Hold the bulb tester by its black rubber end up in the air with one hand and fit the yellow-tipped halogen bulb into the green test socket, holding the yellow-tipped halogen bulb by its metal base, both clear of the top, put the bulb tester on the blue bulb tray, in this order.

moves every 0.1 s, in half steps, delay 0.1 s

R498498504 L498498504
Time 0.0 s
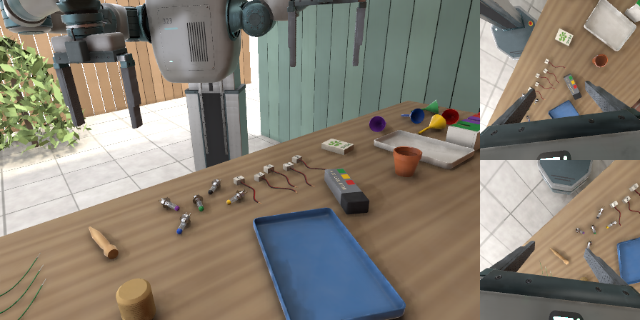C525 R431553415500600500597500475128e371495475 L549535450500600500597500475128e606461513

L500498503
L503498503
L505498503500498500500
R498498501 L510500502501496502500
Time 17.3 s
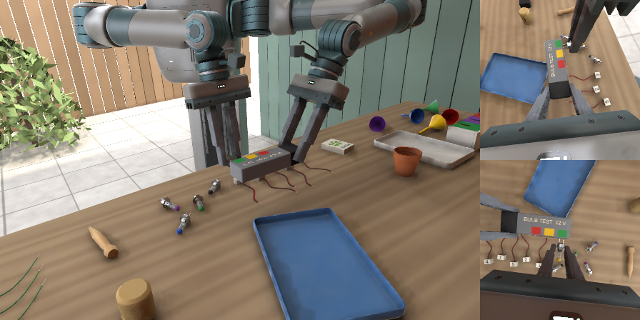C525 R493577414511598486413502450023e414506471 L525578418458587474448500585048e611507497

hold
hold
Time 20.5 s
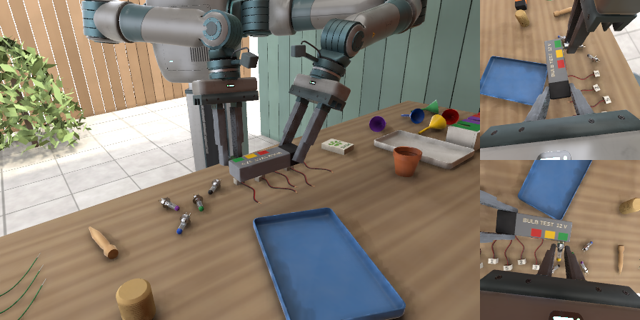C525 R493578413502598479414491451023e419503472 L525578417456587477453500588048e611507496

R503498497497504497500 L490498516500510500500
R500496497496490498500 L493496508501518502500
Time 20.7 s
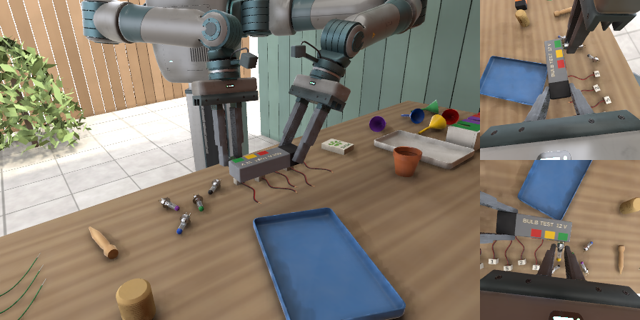C525 R493578413501598479412491453023e420503472 L525578418457587475451501587048e611507497

R502496496496496498500 L492498512503516503500
R505496496497510497500 L488498517501506502500
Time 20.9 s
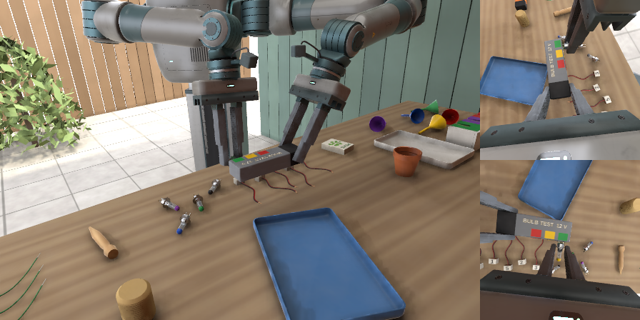C525 R493578413502598479414491450023e419503472 L525578417456587477453500588048e611507496

R503498495499504498500 L490498516501510502500
R502496496496488498500 L493498508501518502500
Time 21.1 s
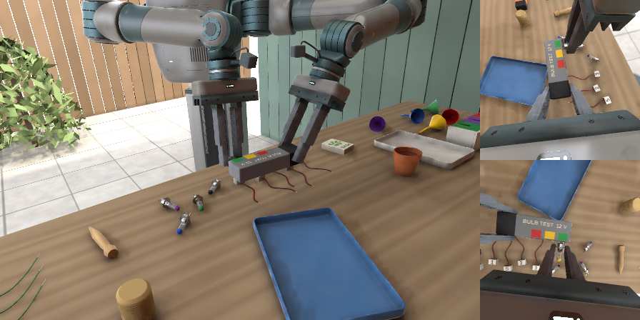C525 R494578413501598479412491453023e420503472 L525578418456587475452500588048e611507497

R502496496496496498500 L492498512501516502500
R503498497497510497500 L487498518501506502500
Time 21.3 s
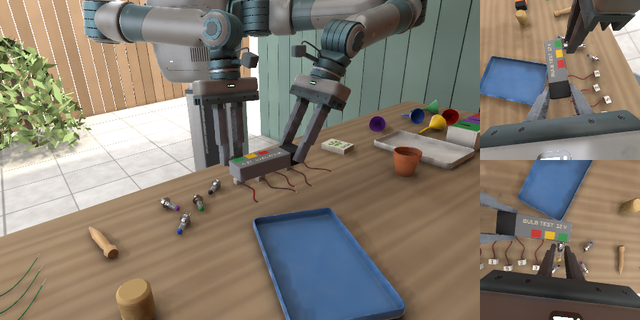C525 R493578413502598479414491450023e419503472 L525578417456586476453500588048e611507496

R503498497497504497500 L490498516501510502500
R502496496496488498500e504506499 L493498508501518502500e492492486
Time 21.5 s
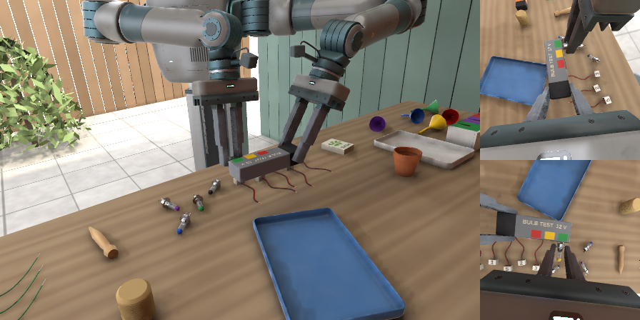C525 R494578413501598479412491453023e420503472 L525578418457587475451501587048e611507497

R502496496496496498500 L493498511503516503500
R505498496497510497500 L488498517503506500500
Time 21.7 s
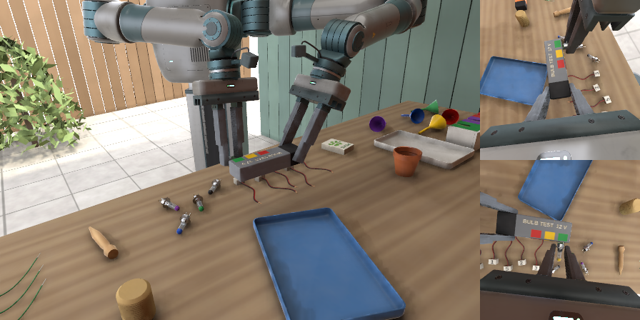C525 R493578413502598479414491450023e420504472 L525578418456586476453500588048e611507496

R503498497497504497500 L490498516503510500500
R500496497499488498500 L493498508501518502500
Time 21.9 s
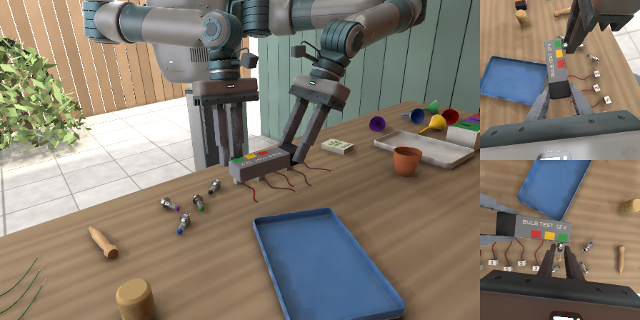C525 R494578413501598479412491453023e420504472 L525578418457587475451500587048e611506496

R502496496496496498500 L492498512501514502500
R505496496497510497500 L488498517501506502500
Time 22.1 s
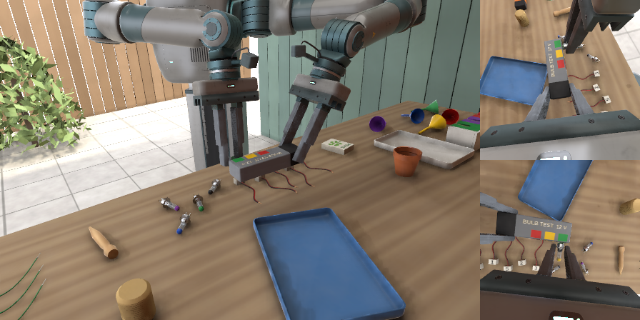C525 R493578413502598479414491450023e420504472 L525578418456587477453500588048e611506496

R502498496497504497500 L490498516501510502500
R502496496496488498500 L493498508501518502500
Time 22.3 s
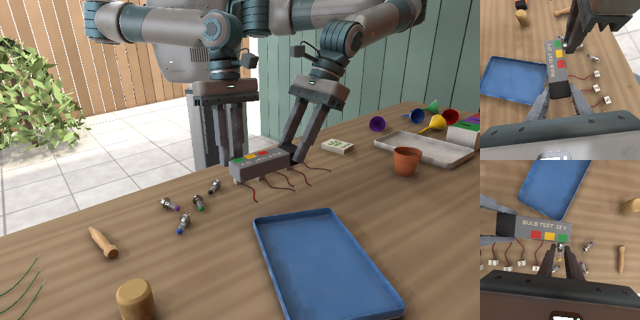C525 R494578413501598479412491453023e421504472 L525578418457587475451501587048e611507497

R502496496496496498500 L490498510501516502500
R505496496497510500500 L488498517501506502500
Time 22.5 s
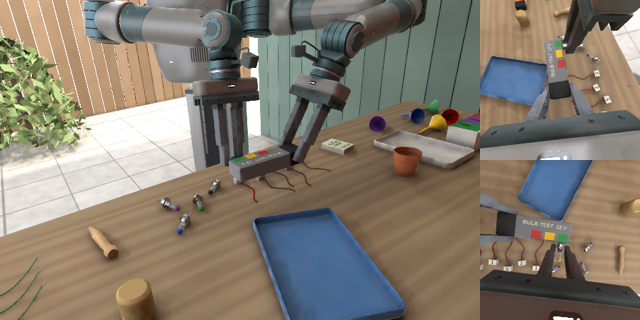C525 R494578412502598479413491451023e420504472 L525578418456587476453500588048e611507496

R503496497499504498500 L490498516501510502500
R502496496497488497500 L493498508503518503500
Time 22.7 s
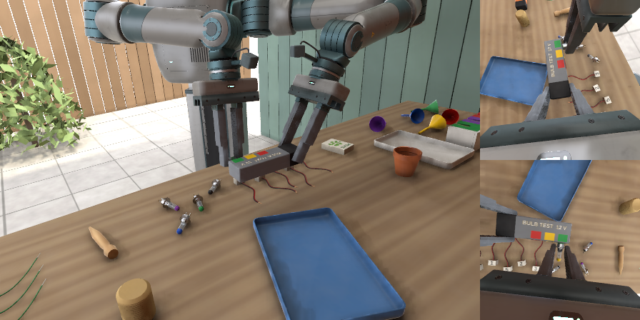C525 R494578412501598479412491453023e421504472 L525578418456587475452501588048e611507497

R502496496497494497500 L492498512503516503500
R503498497497510497500 L488498517503506500500
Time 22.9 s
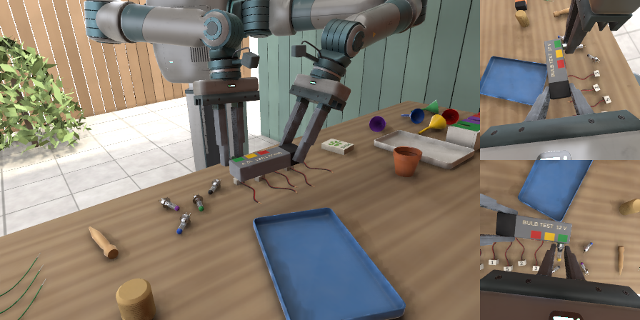C525 R494577412502598479414491450023e420504472 L525578418456586477453500588048e611507496

R503498497496504498500 L490498516501510502500
R502496496496490498500 L493498508501518502500
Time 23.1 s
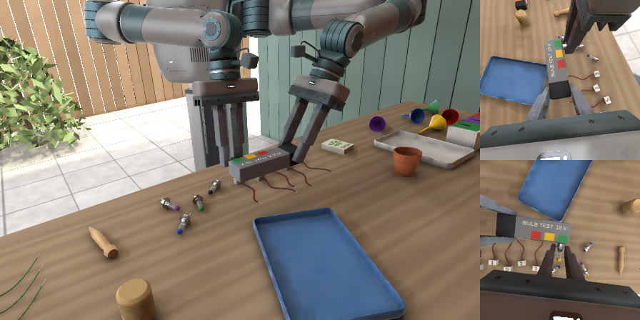C525 R494578412501598479412491453023e421504472 L525578418457587476451500587048e611507497

R502496496496496498500 L493498511501514502500
R505498496497510497500 L488498517501506502500
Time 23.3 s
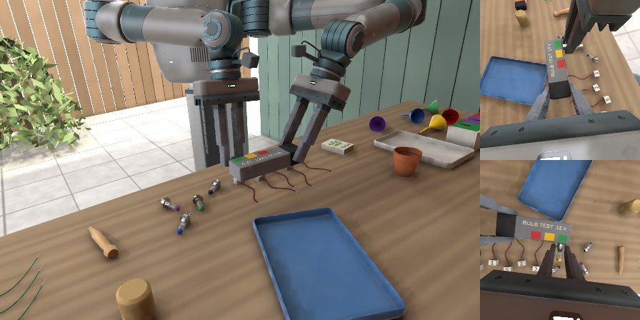C525 R494577412502598479414491450023e420504472 L525578418456587476453500588048e611507496

R502498496497502497500 L490498516501510502500
R500496497496488498500 L493498508501518502500
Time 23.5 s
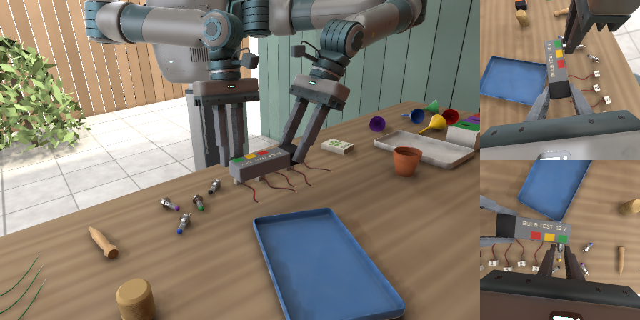C525 R494578412501598479412491453023e421504472 L525578418457587475451501587048e611507497

R502496499496496498500 L490498510501514502500
R504498499499512498500 L488498517501506502500
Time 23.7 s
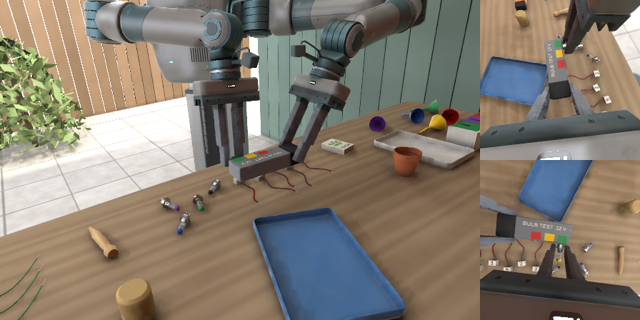C525 R494578412502598479413491451023e420504472 L525578418456587476453500588048e611507496

R504498499499512498500 L489498519501504502500
R504496499499500498500 L493498513501510502500
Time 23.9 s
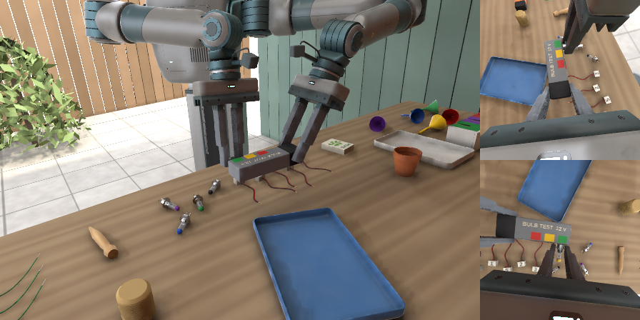C525 R494578412501598479411491454023e422504472 L524578418457587475451501587048e611507497

R502496499 L493498508503514503500
hold
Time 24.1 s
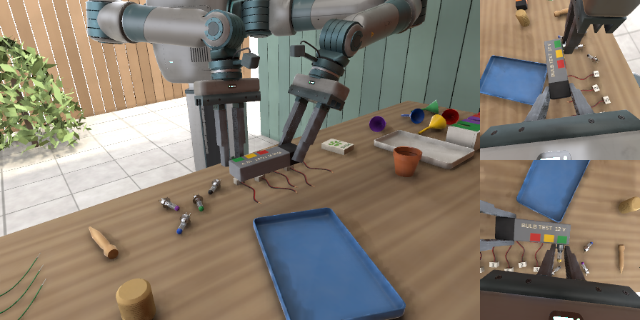C525 R494578412501598479412491453023e422504472 L525578418456586476452500588048e611507497

hold
R502498499496496498500
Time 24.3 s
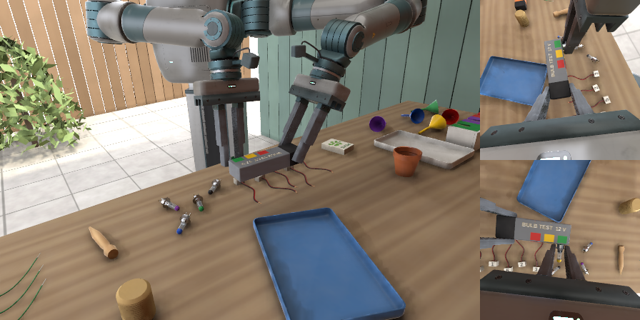C525 R494578412501598479412491453023e421504472 L524578418456586476452500588048e611507496

hold
hold
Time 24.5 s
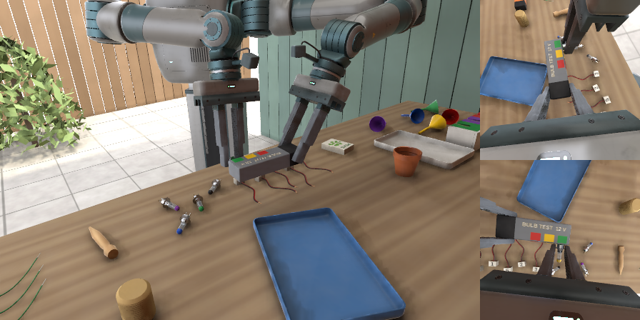C525 R494578412501598479412491453023e421504472 L525578418456586476453500588048e611507496

hold
R500498500499500498500 L493498508500506500500
R500498503 L497498505500500500500
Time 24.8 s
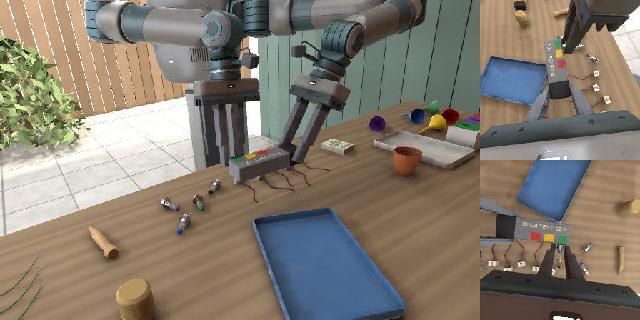C525 R494578412501598479413491452023e421504472 L525578418456586476452500588048e611507496

R498498504500502500500 L498498504500498500500
L498498501500498500500
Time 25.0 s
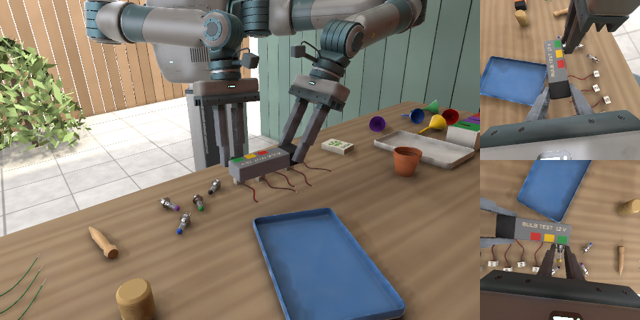C525 R494578412502598479412491453023e421504472 L524578418456587476452500588048e611507496

R498496507 L500496500499496498500
R496496508502500499500 L500496497499494498500
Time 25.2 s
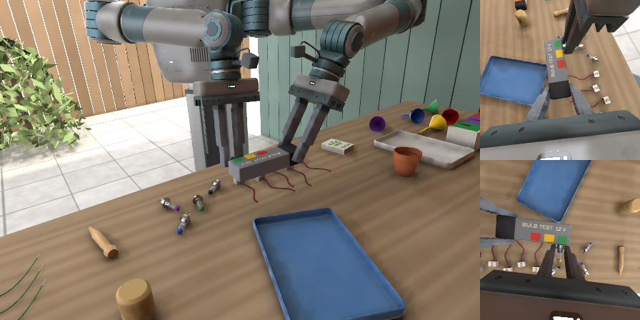C525 R494578412501598479412491453023e421504472 L524578418456587476452500588048e611507496

hold
hold
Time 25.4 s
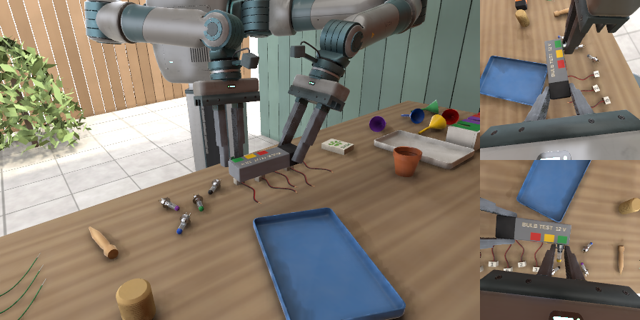C525 R494578412501598479412491453023e421504472 L524578418456587476451500587048e611507496

hold
hold
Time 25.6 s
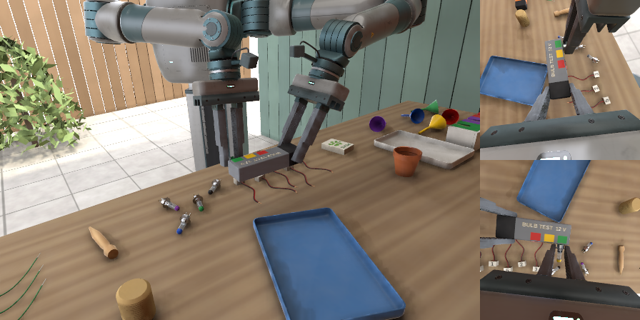C525 R494578412502598479412491453023e420504472 L524578418456587476452500587048e611507496

R498498504 L502498499499496498500
R500498503500500500521 L501498502500498500500
hold
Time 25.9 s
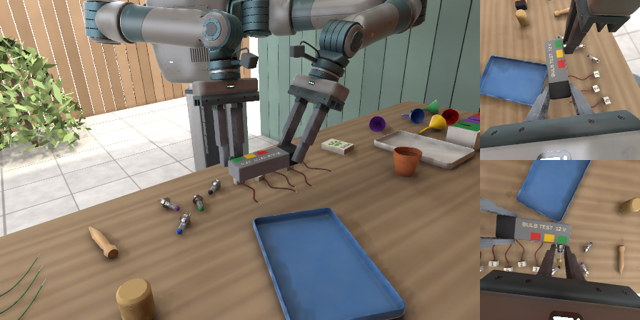C525 R494578412502598479412491453028e421504472 L524578418456587476452500587048e611507496

R500496503 L500496503
hold
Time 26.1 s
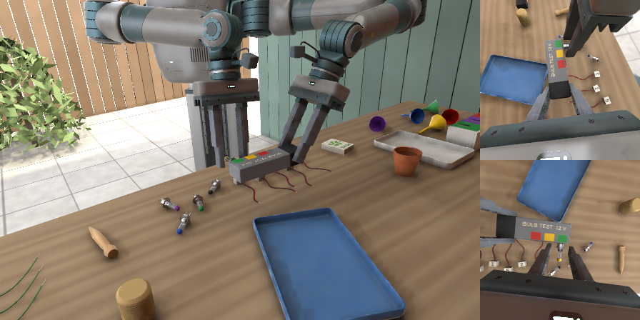C525 R494578412502598479412491453044e421504472 L525578418457587476451500587048e611507496

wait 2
R498482507
R494466512
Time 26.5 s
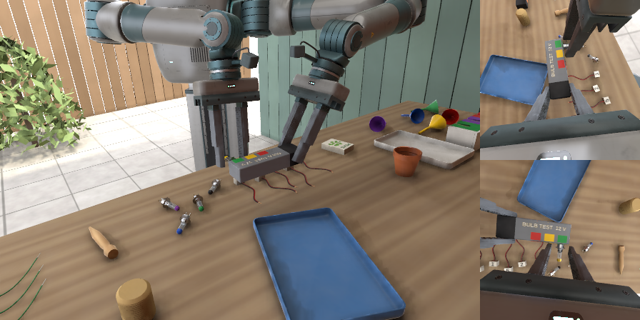C525 R494577412502598479412491453044e421503472 L524578418457587476451500587048e611507496

R486442521
R471428531 L497496503498502501500
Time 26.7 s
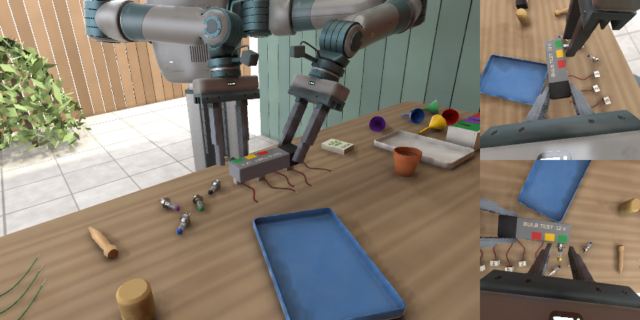C525 R493573413502598479412491453044e419501472 L525578418457587476451500587048e611507496

R443426541 L497496503498506501500
R415436548 L496498501498514501500
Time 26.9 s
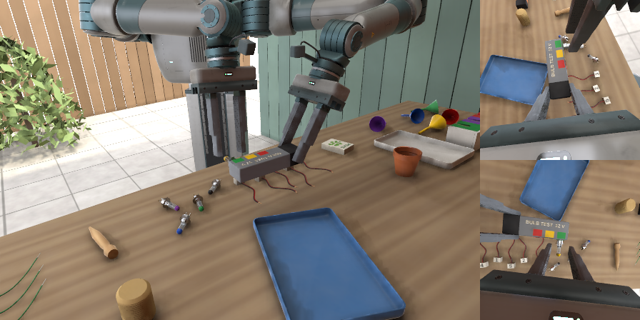C525 R490567416502598478412491453044e414496472 L524578418456587476452500588048e611507496

R390454548 L497498500500524500500
R375468549 L496500498499534498500
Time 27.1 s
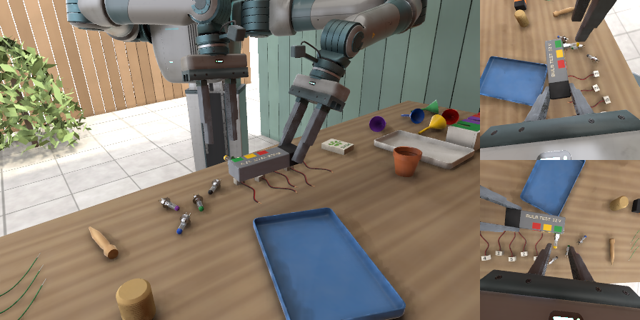C525 R485564419502598478412491453044e404493472 L524578418455587478455500589048e611507495

R367482548 L496500498499542498500e481490469
R364488548 L495500497498546501500
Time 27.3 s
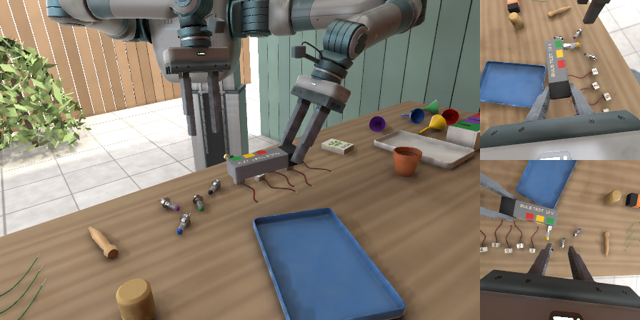C525 R474562422502598478412491453044e392491472 L524578418454587482464500593048e609507493

R363492546 L497500497498548501500
R364494545 L497500497498550501500
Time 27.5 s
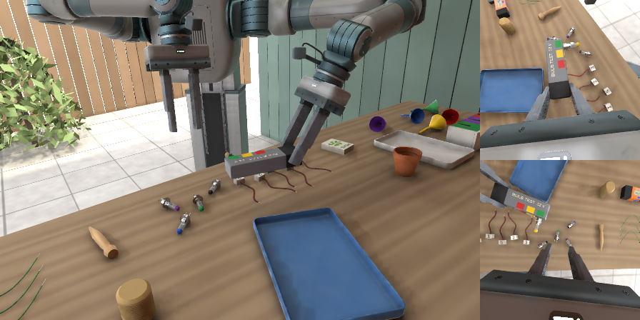C525 R464561426502598478412491453044e381490474 L524579417452587489477500597048e608506491

R383496540 L497500497500552500500
R405496533 L497500497500552500500
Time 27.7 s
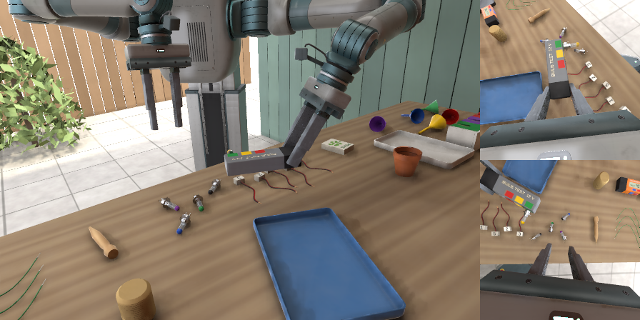C525 R453560429502598478412491453044e370489477 L524579417450587495491500600048e606506487

R442498521 L497500497500552500500
L500500497500550500500
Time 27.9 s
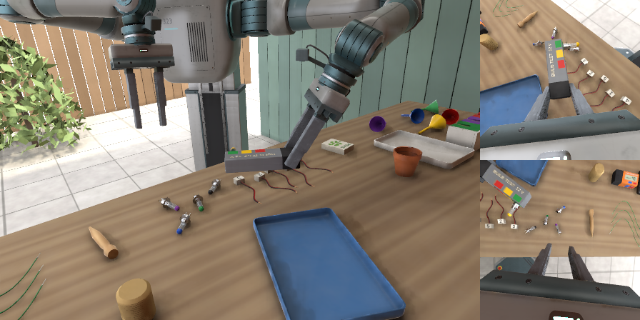C525 R445560431502598478412491453044e364489479 L524579416450587503506500600048e603506483

R489500506 L500502497500550500500
L502500496498550501500
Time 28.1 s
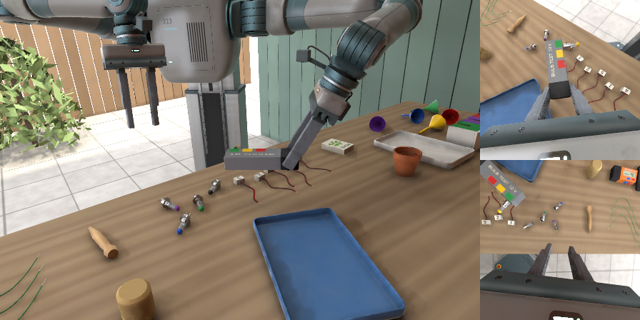C525 R444560432502598479412491453044e364489479 L524580416451587510521500598048e600506480

L500500497498552501500
L500500497500552500500
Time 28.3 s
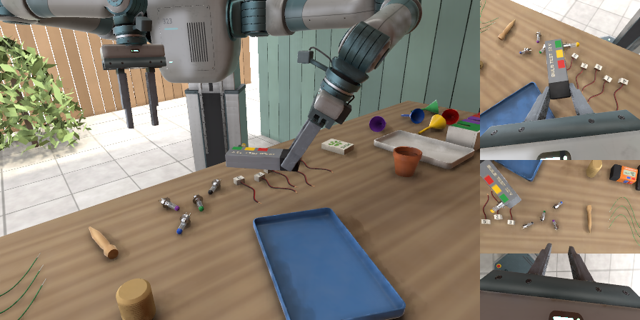C525 R443560432502598479412491453044e364489479 L524580415453587517535500594048e597506476

R498498504 L500500497500552500500e446496446
L502500496500552500500
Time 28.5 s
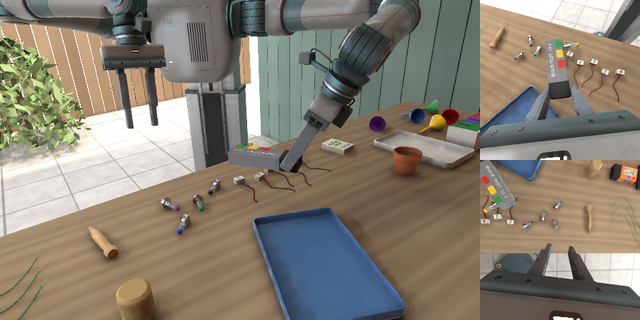C525 R443560432502598479412491453044e363489479 L524580415456587524548500588048e593506472

L502500496500550500500
L502500496500550500500
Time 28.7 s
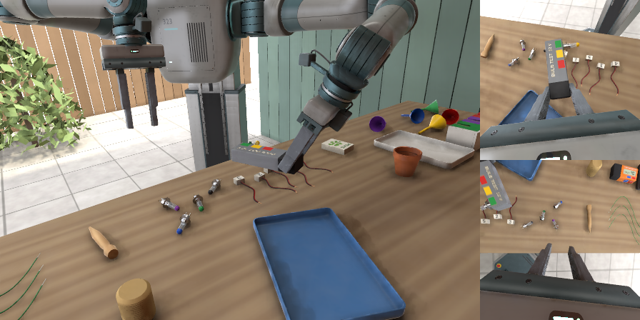C525 R443560432502598479412491453044e364489479 L525581414460587530561500579048e589506468

L503500495499550498500
L503500495499552498500
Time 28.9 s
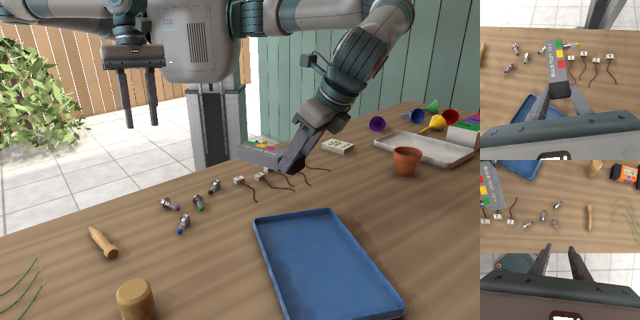C525 R443560432502598479412491453044e364489479 L525581413466587537574500567048e585506464

L503500495500552500500
L505500493500552500500
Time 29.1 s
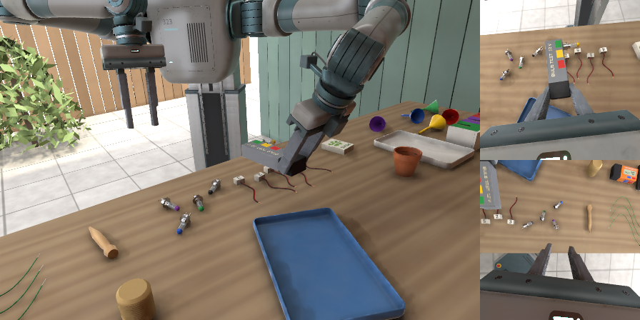C525 R443560432502598479412491453044e364489479 L525581413471587540581500559048e581506461

L505500493500552500500
L505500493500552500500
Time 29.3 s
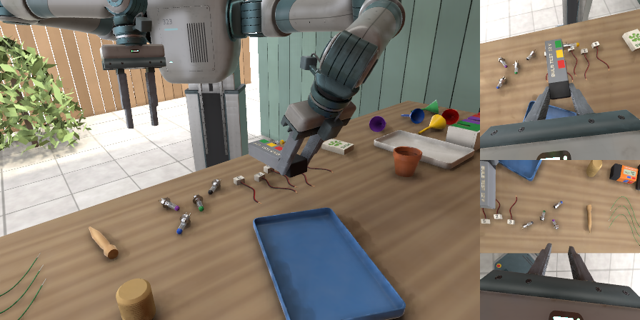C525 R443560432502598479412491453044e364489479 L526581412477587544589501546048e577507458

L505500493502552499500e437502461
Re503504497 L504500492502550499500e439498462
